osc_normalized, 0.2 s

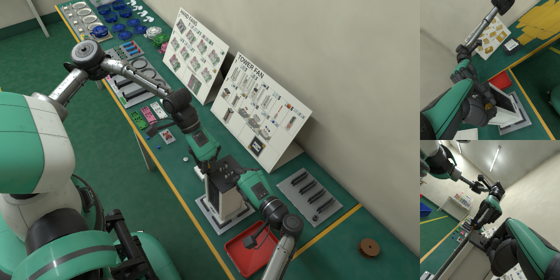R 482 -142 243, 1 72 -70, 0 70 72, 0, tips 21 44 80, 18 45 123, 6 43 75, -10 40 66, -22 39 59. L 430 -58 252, 2 0 -100, -12 99 -1, 7, tips 16 -37 123, 23 -53 123, 6 -64 125, -10 -43 56, -22 -42 51. Base. Camera 214 -475 985, 31 53 -79, 84 -55 -4

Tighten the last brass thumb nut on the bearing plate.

[0.001, -0.004, 0.004, 0.000, 0.000, 0.000, 1.00, 0.000, 0.000, 0.000, 0.001, -0.002, -0.003, 0.000, 0.000, 0.000, 0.000, 0.000, 0.000, 0.000, 0.000, 0.000, 0.000, 0.000, 0.000, 0.000, 0.000, 0.000, 1.00, 0.000, 0.009, 0.013, -0.007, 0.036, -0.014, 0.000, 0.000, 0.000, 0.000, 0.000, 0.000, 0.000, 0.000, 0.000, 0.000, 0.000, 0.000]
